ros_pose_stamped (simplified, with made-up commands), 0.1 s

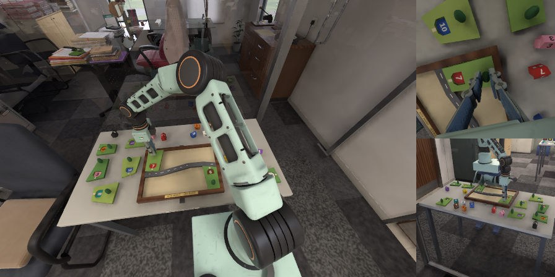R 465 363 785, -2 1 -100, 100 1 -2, 18. Base. Camera -5 125 1412, 63 -8 -77, -12 -99 0
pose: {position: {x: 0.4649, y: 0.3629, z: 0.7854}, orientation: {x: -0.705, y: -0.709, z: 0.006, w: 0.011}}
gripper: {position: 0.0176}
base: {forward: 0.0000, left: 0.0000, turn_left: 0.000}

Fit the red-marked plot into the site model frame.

pose: {position: {x: 0.4650, y: 0.3638, z: 0.7824}, orientation: {x: -0.705, y: -0.709, z: 0.001, w: 0.001}}
gripper: {position: 0.0097}
base: {forward: -0.0002, left: 0.0000, turn_left: 0.000}
